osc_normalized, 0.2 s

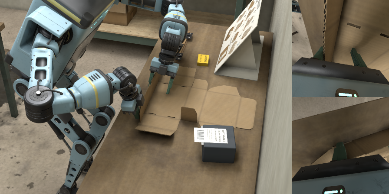R 439 -270 25, 14 25 -96, -10 97 24, 0. L 459 -65 22, -13 -27 -95, 99 7 -16, 70. Base. Camera 920 -1525 1119, -27 75 -60, 94 34 0

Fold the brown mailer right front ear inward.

[0.163, 0.043, -0.001, 0.000, 0.000, 0.000, 1.00, 0.000, 0.000, 0.000, 0.000, 0.000, 0.000, -0.28, 0.000, 0.000, 0.000]
